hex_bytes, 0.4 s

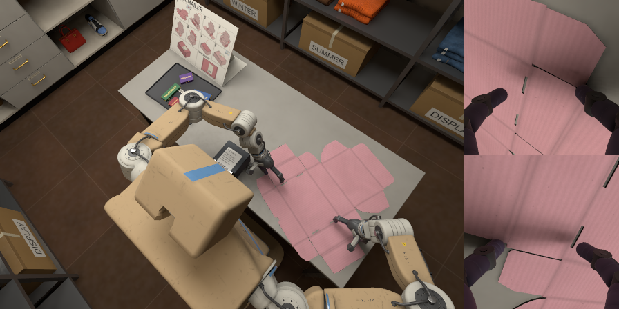R 341 1100 155, -13 98 17, -73 -21 65, 78, tips 0 -49 146, 0 46 147. L 75 1086 373, 36 88 -31, -65 48 59, 74, tips 0 45 146, 0 -46 147. Base. Camera 1125, -8 91 40, 100 9 0

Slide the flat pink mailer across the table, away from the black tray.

AE37B87DA81183480A6658008227FF800800800ACF7B281884A81C80965580080D7FE800800800800800800
